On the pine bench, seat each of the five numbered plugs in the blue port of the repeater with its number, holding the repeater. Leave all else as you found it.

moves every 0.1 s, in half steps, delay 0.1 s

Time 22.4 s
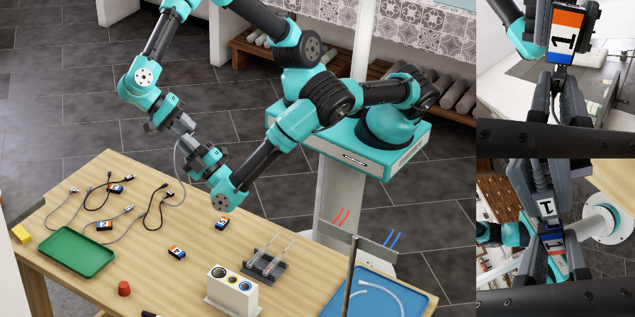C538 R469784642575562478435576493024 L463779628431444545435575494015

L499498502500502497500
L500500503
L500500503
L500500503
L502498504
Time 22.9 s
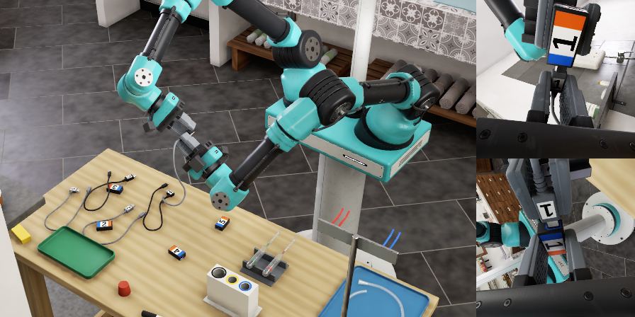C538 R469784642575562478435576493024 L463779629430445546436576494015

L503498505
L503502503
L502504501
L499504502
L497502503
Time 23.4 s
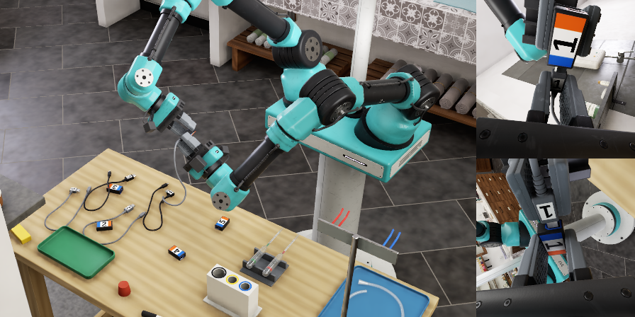C538 R470784642575562478435576493024 L464779629430445546436576494015

L496500505
L499498504
hold
L503500505
L504502508
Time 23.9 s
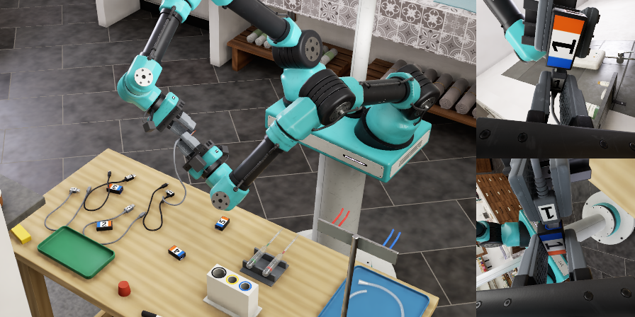C538 R469784642575562478435576493024 L464779630430445546436576494015

L504504511
L504506517
L505506519
L506506521
L505506519
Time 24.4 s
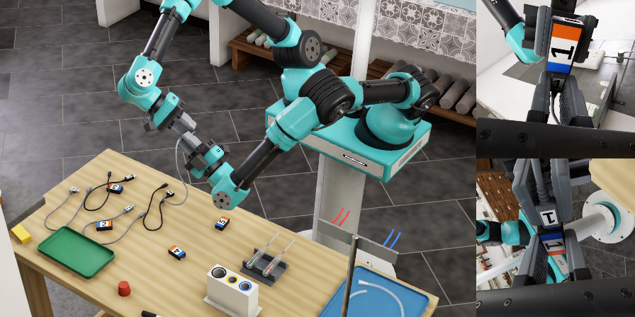C538 R470784642576562479436576493024 L464780632430445545436576494015

hold
hold
L499500507
L497498500
L497496495
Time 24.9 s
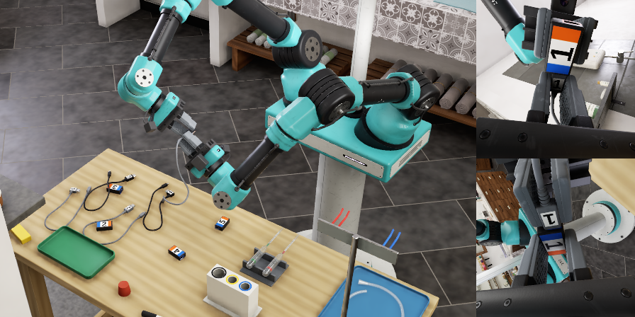C538 R470784642576562479436576493024 L464780632430445545435576494015

L496496492
L496496492
hold
hold
hold
L500500500500500500510
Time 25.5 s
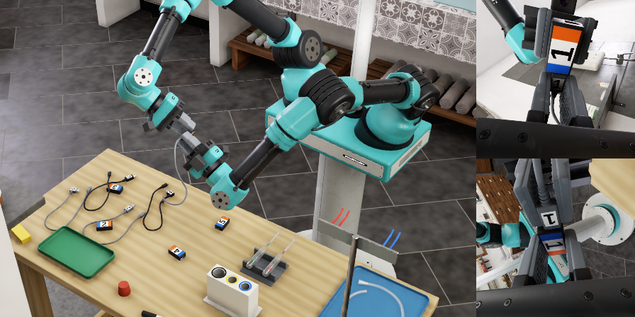C538 R469784641575562477435576493024 L464779630431445547436576494015

L502502501500500500514
L502502504
L502500501
hold
L503502497
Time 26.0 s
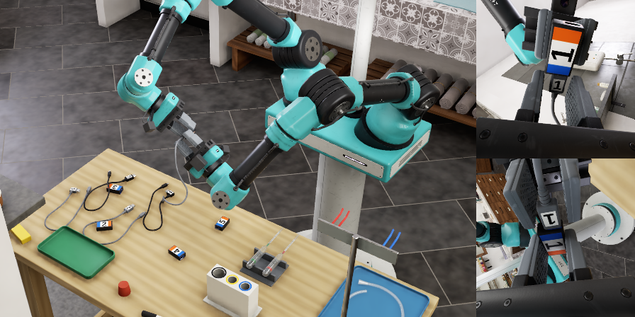C538 R469784642575562478435576493024 L464779631431445547436576494029

L512512492
R503502500502498501500 L527518483501502498500
R513512500507492514500 L540514474501510493500
R523524501513482529500 L548502464500522484500
R521534499517464545500 L551482457500540466500
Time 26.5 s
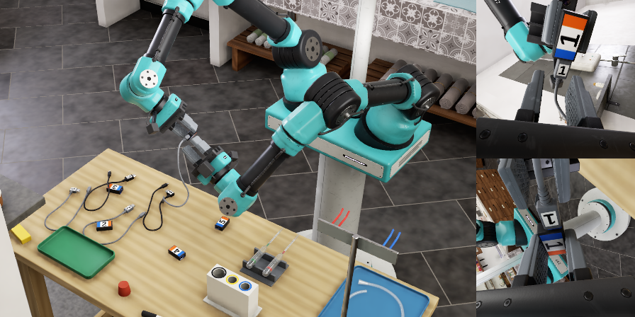C538 R471786642572568484431572493024 L471782626431448550439579498029

R511538499520450558500 L551466451499554448516
R503536497514442561500 L548466449497552432500
R495534493510434560500 L543474448493542421500
R489534491505428554500 L539486447491526417500
R489534488500424547500 L536494444488514417500
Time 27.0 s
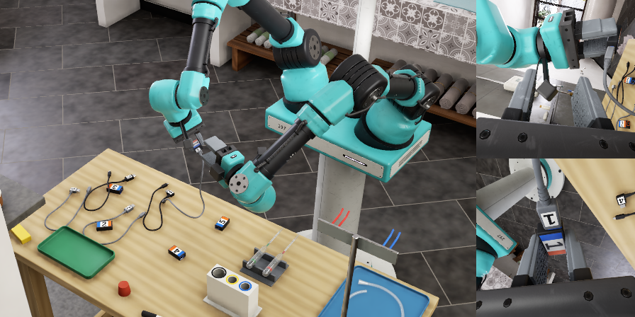C538 R472796640521595522417529453024 L485775611440493579503599510045

R487532487496422539500 L531496447490504437500
R487530484493418530500 L522492458491498461500
R488534483491416524500 L512496476495496481500
R490536481490416515500
R489540478490414509500
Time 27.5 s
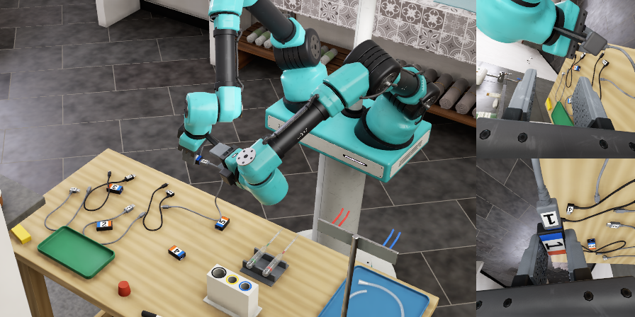C538 R469804636481597516462508408024 L490774602442518579536593504045

R488546477489416504500
R486568473491428498500
R486590473494446498500
R493610484496470499500
R503610500498490499500 L500500500
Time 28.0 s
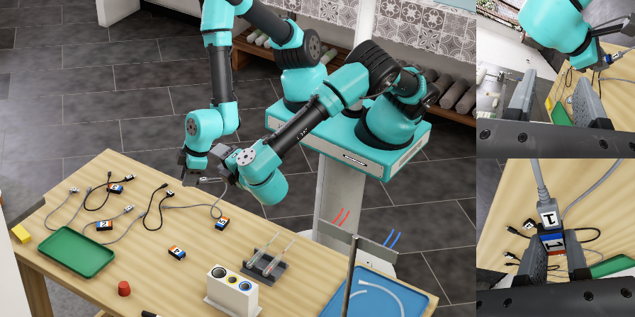C538 R466826629475597494525501403024 L490774602442518579535593504045

R514582517
R521548528498500499500
R515528520
R504520508
R500512500
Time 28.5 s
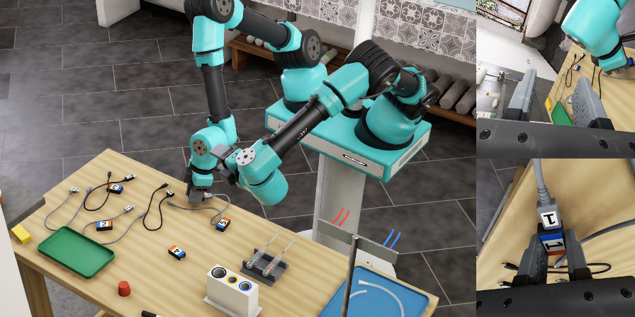C538 R470839633476597494526500403024 L490774602442518579535593504045

R500506500500500500517
hold
hold
hold
hold
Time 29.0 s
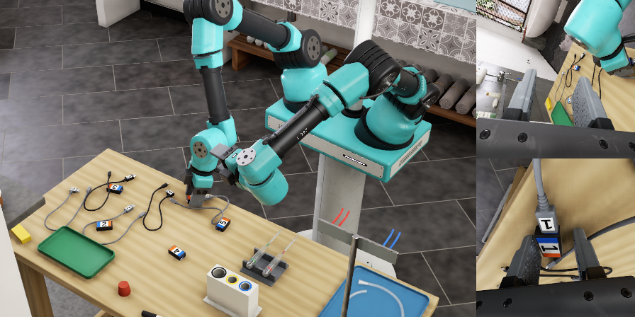C538 R470840633476597494526500403041 L490774602442518579535593504045

hold
hold
hold
hold
hold
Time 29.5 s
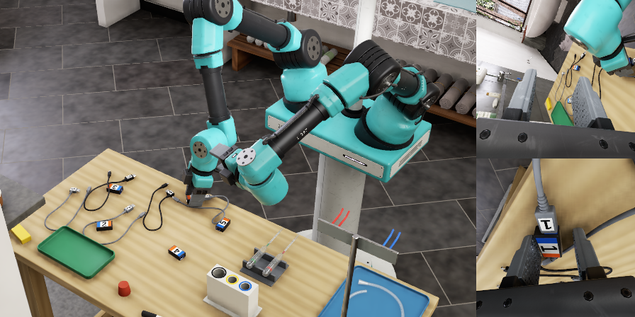C538 R470840633476597494526500403041 L490774602442518579535593504045

hold
hold
hold
hold
hold
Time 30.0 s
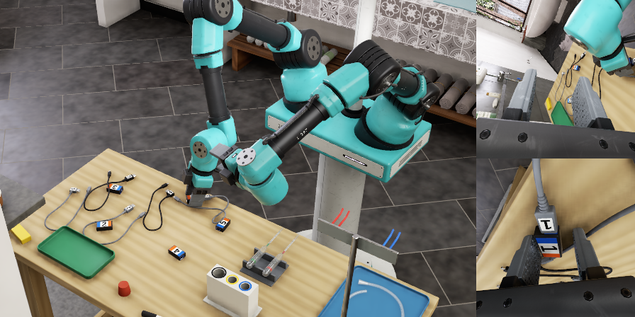C538 R470840633476597494526500403041 L490774602442518579535593504045

hold
hold
hold
hold
hold
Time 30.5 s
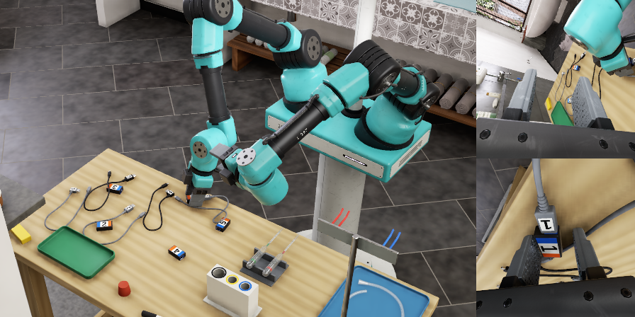C538 R470840633476597494526500403041 L490774602442518579535593504045

hold
hold
hold
hold
R498500506500500500491
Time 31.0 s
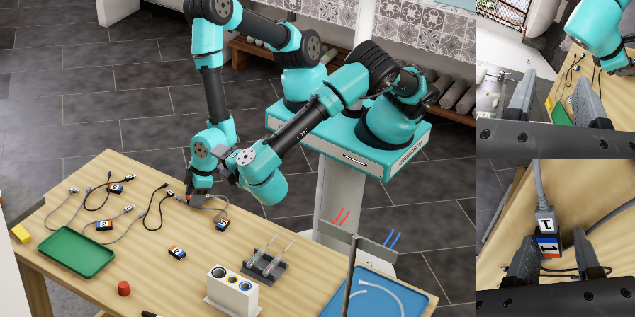C538 R470840633476597494526500403041 L490774602442518579535593504045

R496498507500500500460
R498498506
hold
hold
L501500498
R500490500 L507500485
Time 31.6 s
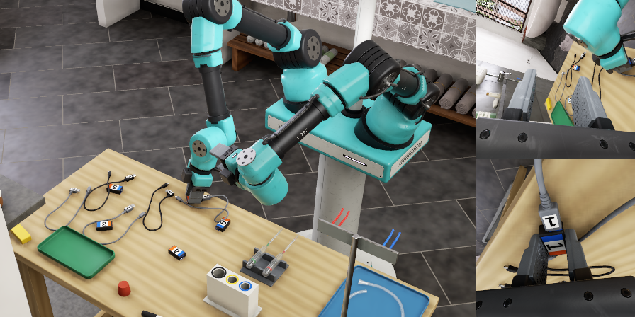C538 R469840634476597494526500403024 L490774602442518579535593504045

R501480498 L516500469
R507468488 L521500455500502500500
R515458476500502497500 L524500452
R523444462501504493500 L524500452
R527434455500504490500 L520500457
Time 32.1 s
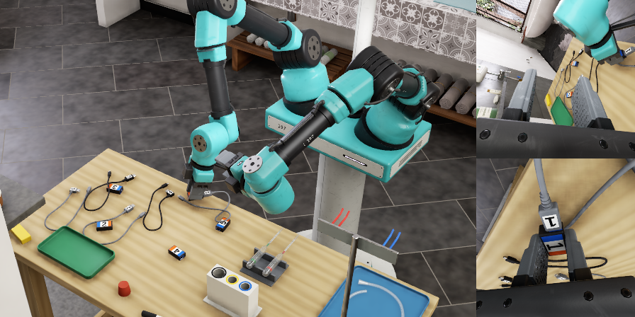C538 R471832631477597494525499403024 L495774592442518580536593504045

R532432452500504484500 L516500469
R534436450499506479500 L510500482
R532444452499506473500
R531452456498506467500
R530468460496508461500 L498500499
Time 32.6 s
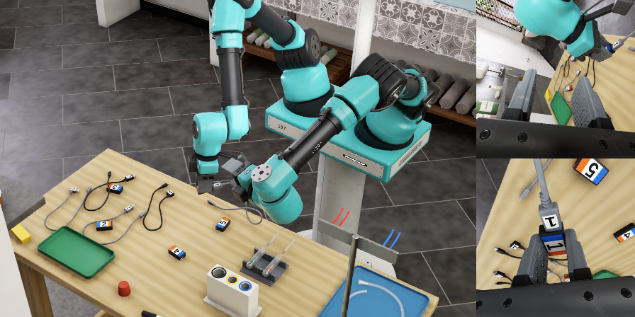C538 R480815618496600493520494402024 L498774586443518580535593504045

R529484462494510454500
R520494473494508464500 L500500500
R509498486495504481500
R503500497499502494500
hold
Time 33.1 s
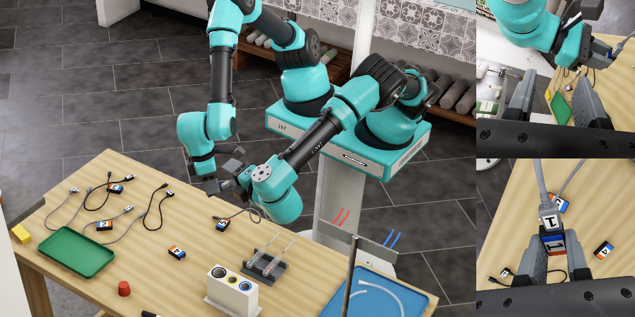C538 R485811610523597488511485402024 L498774586442518580535593504045

hold
hold
hold
hold
hold
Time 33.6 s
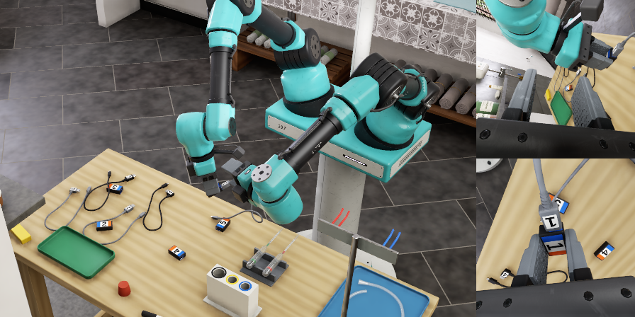C538 R485811610523597488511486402024 L498774586442518580535593504045

hold
R490492518500498503500
R481482539501496506500
R472478555502492507500
R464482566504488511500
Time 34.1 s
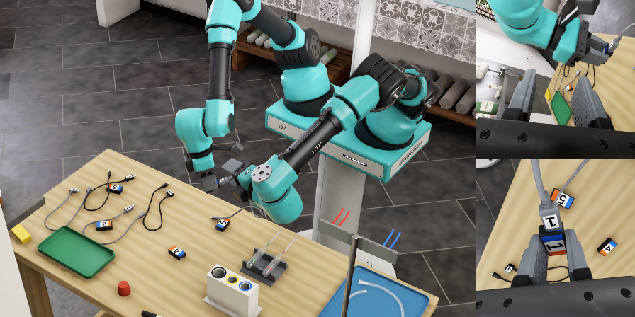C538 R482809616520597489513486402024 L498774586442518580535593504045

R456492572503488515500
R455508569503490521500
R457536558504494527500
R464558543503500528500
R475566526501504527500
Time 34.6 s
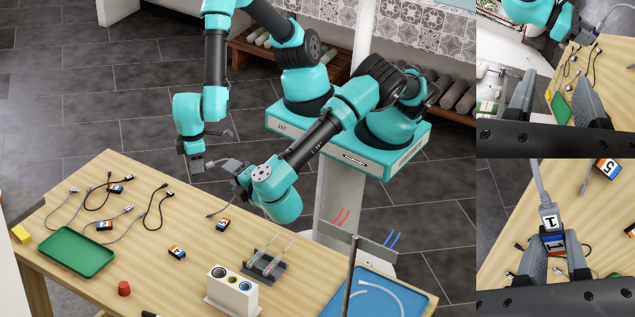C538 R471812633503600494523493403024 L498774586442518580535593504045

R488564511500504526500
R498568506501506524500
R503570503501506521500
R506566502499504517500
R507556501498502514500
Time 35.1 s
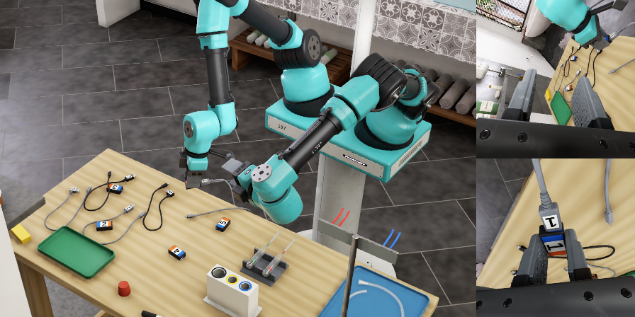C538 R469829636482598496520499402024 L498774586442518580535593504045

R507540498500502510500
R504528498
R500516500
R500510500
R500506500500500500517
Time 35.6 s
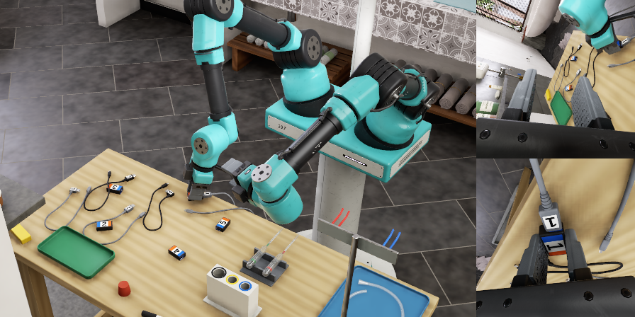C538 R470839636475597496519500402024 L498774586442518580535593504045

hold
hold
hold
hold
hold
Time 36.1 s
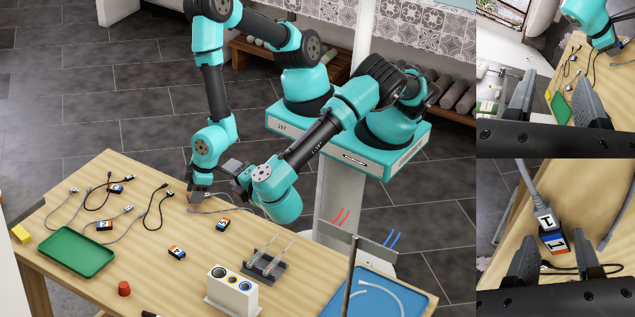C538 R470840636475597496519501402041 L498774586442518580535593504045

hold
hold
R502476501
R502454501500498500500
R487448503503494503500
R464454506507488504500
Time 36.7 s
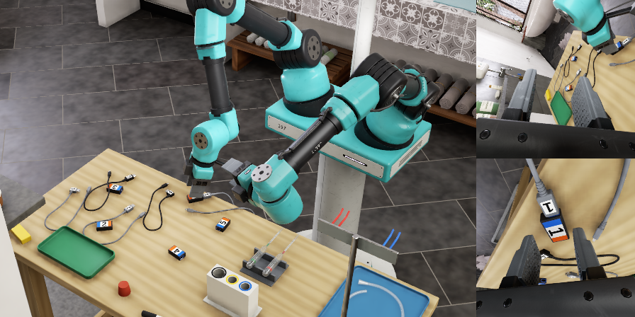C538 R469832637474597496521501402041 L498774586442518580535593504045

R426458511513480503500
R396468515517472501500
R385478516518468497500
R382486517518464497500
R384494515515464494500
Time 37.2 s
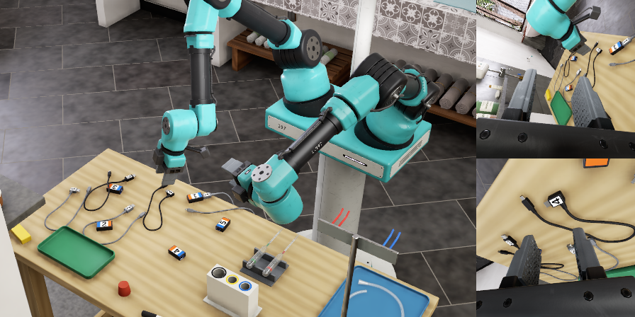C538 R443824641475597503546515412041 L498774586442518580535593504045

R386498515512464489500
R386500512509462486500
R389502512503460487500
R392506511500458487500
R392508511496456489500
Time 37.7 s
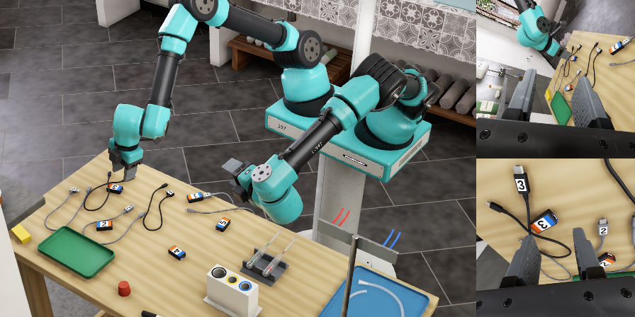C538 R415824644484599502573513433041 L498774586442518580535593504045

R394510508491456490500
R397514508486456491500
R400520508484454494500
R406524507483456499500
R429526504484466500500
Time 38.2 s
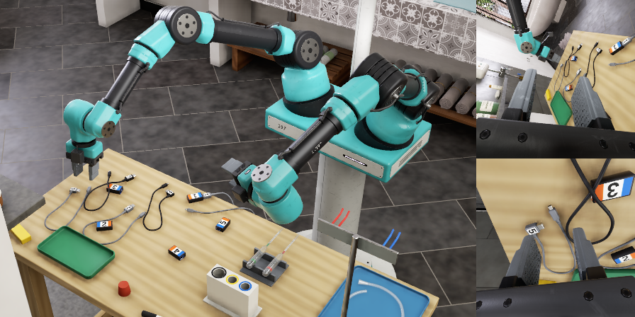C538 R384828647495599485596500471041 L498774586442518580535593504045

R456526503489478501500
R480516502
R494506501499496502500
hold
hold
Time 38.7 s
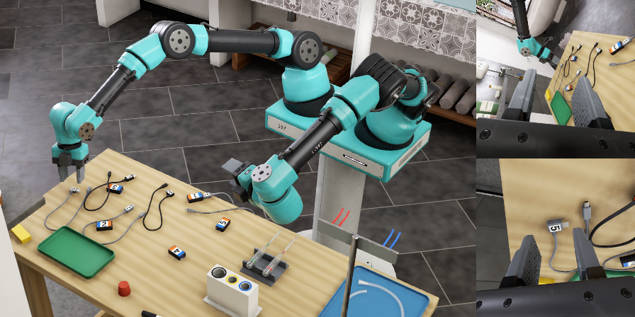C538 R379832648496598479598500482041 L498774586442518580535593504045

R498502493500500500482
R496504483
R493510474
R491514470
R491524470500502500500
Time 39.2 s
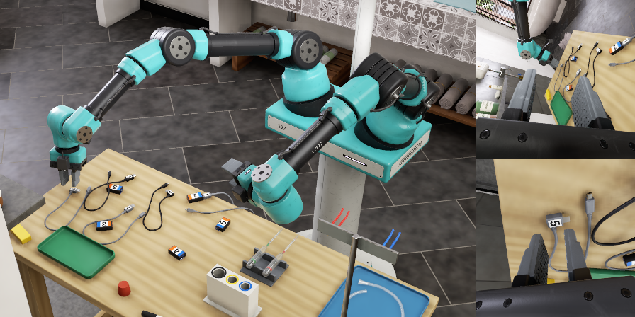C538 R377833644497598479598500482023 L498774586442518580535593504045

R492526475
R496526483
R498522490
R498518496500500500497
R498512499500500500491
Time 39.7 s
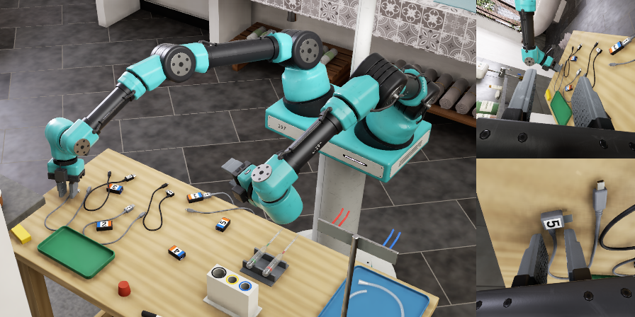C538 R376840639497598479598500481020 L498774586442518580535593504045

hold
R501502498500500500486
hold
hold
hold
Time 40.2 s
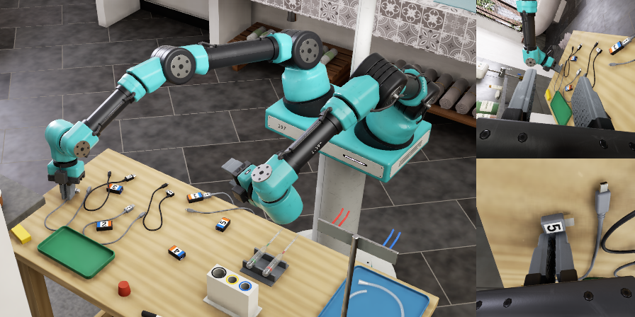C538 R376841639496598479598500481005 L498774586442518580535593504045

hold
R500488500
R500472500
R502452501502498501500
R506436502
R515410504507492501500
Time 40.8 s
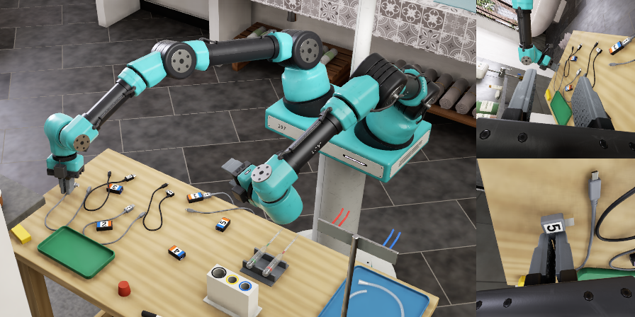C538 R377831639496598480598500482005 L498774586442518580535593504045

R526390506513486503500
R539382506519480505500
R548386508525474505500
R557392506530468507500
R566396505534464510500 L497496500500498497500
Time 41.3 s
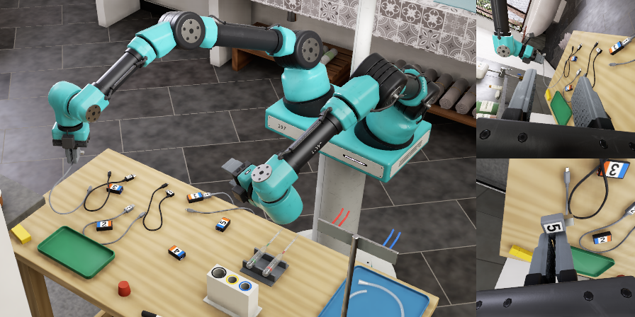C538 R388801641493600498600507504005 L498774586442518580535593504045

R574402504538458511500 L485478503500498487500
R578406503544452513500 L471458507502496473500
R585412498548448514500 L460444511502490450500
R584422492548446517500 L458442510502484434500
R586432488552442519500 L457446511502472429500
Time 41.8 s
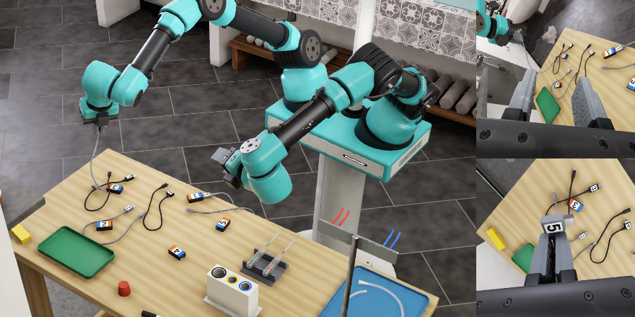C538 R409777641474592530587508549005 L490763587446537576565576509045

R589436480553438523500 L458452510499462426500
R586446475554436526500 L457456511498452431500
R581458471551438527500 L455464510497444438500
R582466464549436528500 L459478512497450453500
R581474456550434531500 L463494516496460471500
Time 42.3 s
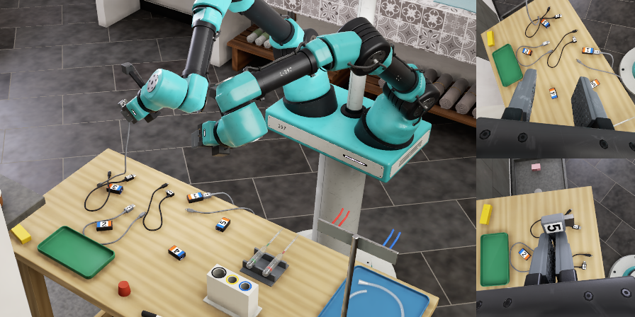C538 R432763633432561541543488589005 L478753590450569553586529543045

R577484447549434535500 L477502512497476485500
R578494440545432540500
R576504433539434540500 L498502499500498500500
R575512425538432542500
R572524417534430544500
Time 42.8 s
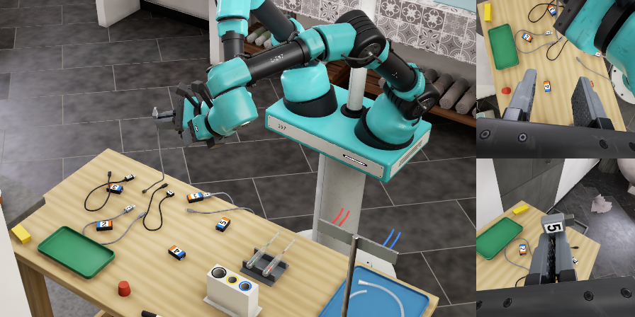C538 R452761618403522509499459591005 L475753592450573547582524552045

R568534411528430544500
R559534419522440539500
R542526436514458527500
R519514464506478515500
hold
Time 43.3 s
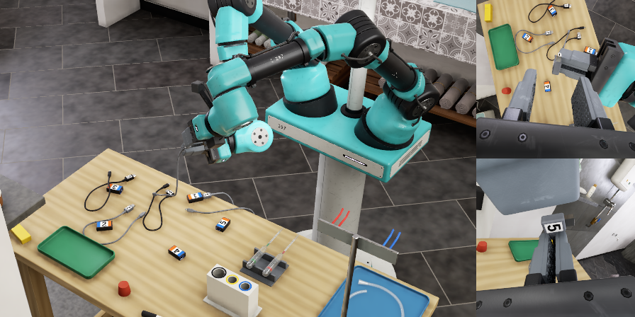C538 R468768598409492460474436572005 L475753592450573547582524551045

R497502497
hold
hold
R497500500500500500500
hold
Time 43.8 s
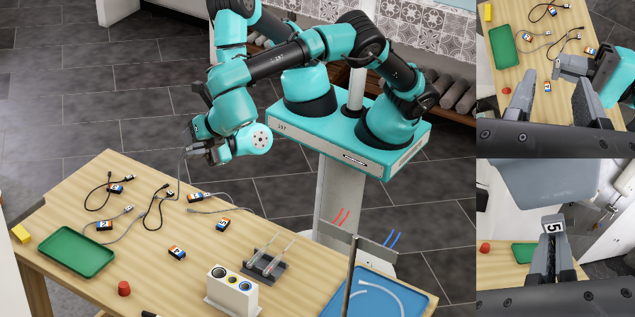C538 R468768597409492459474436572005 L475753592450573547582524551045

hold
hold
hold
hold
hold
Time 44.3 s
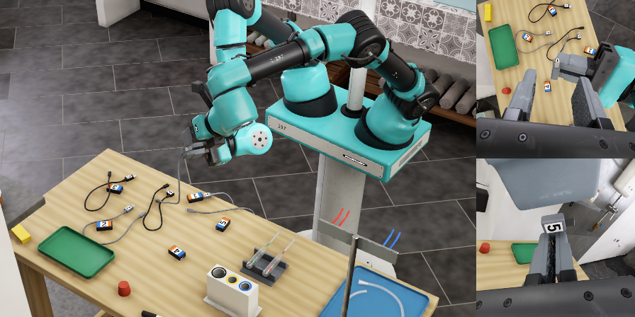C538 R467768597409492459474436572005 L475753592450573547582524551045

hold
hold
hold
hold
hold
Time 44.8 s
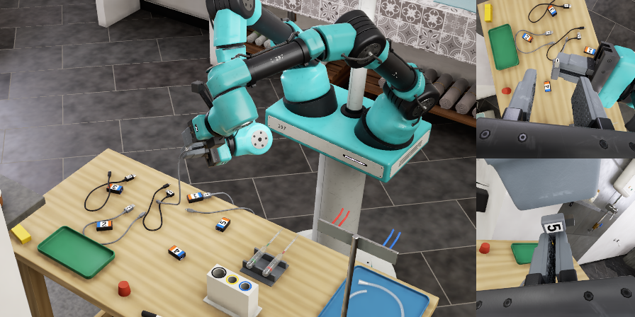C538 R467768597409492459474436572005 L475753592450573547582524551045

hold
hold
L500512497500500500480
L498526496499498502500
L493540499
L486542504500498503490
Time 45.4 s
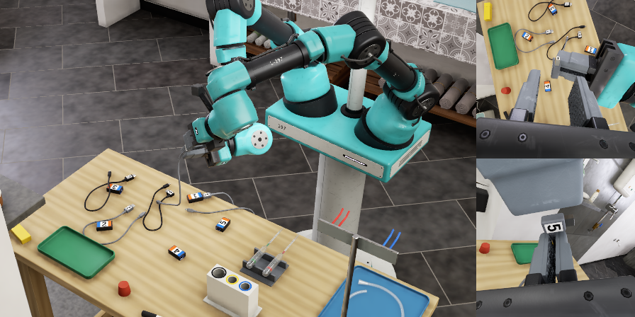C538 R468768597409492459474436572005 L475757591449573546582525552028

L484536507
L488522508499498502500
L491514508
L494510508
hold
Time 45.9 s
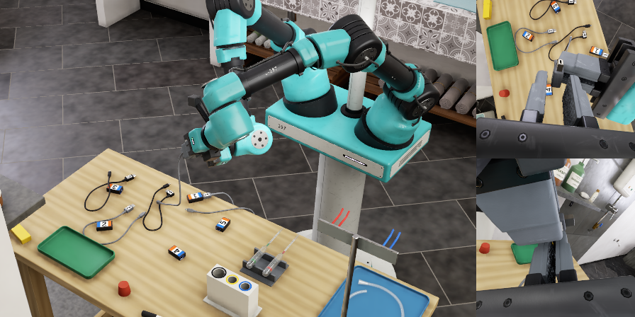C538 R467768597409492459474436572005 L472764593447572545581526553023

hold
L500500500500500500494
hold
hold
hold
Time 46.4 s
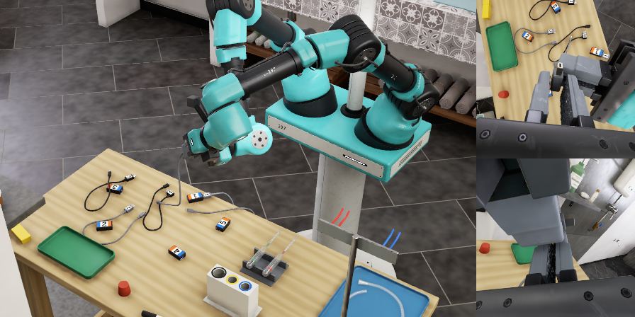C538 R467768597409492459474436572005 L471765594447572545581526553017

L500498500500500500484
hold
L500500500
hold
hold
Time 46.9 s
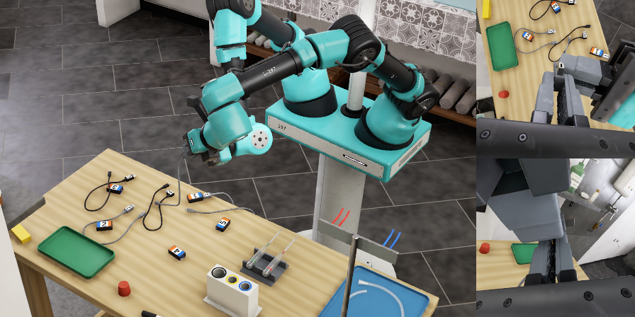C538 R468768597409492459474436572005 L471765594447572545581526553009

hold
R500500500500500500514
hold
hold
hold
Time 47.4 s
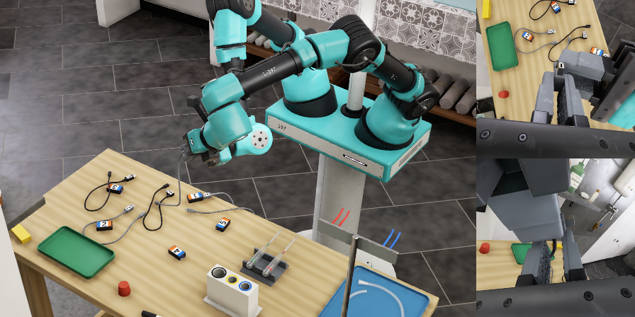C538 R468768597409492459474436572019 L471765594447572545581526553009

R505504507500500500503
R513514519
R523528529504500495500 L502510494497506495500
R527542533507500488500 L506528487487516484500
R533562532516500472500 L509550476479526472500
